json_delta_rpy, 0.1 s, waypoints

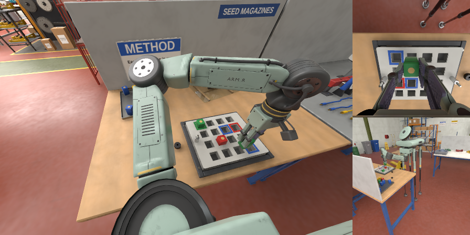R 410 -333 118, 0 1 -100, -3 100 1, 33. Base. Camera 234 -17 497, 66 -14 -74, -21 -98 0

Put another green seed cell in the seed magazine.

{"arm": {"position": {"x": 0.0, "y": 0.0, "z": -10.0}, "rotation": {"roll": -0.3, "pitch": 0.1, "yaw": -0.1}, "grip": 0.22}, "base": {"forward": 0.0, "left": 1.0, "turn_left": 0.0}}
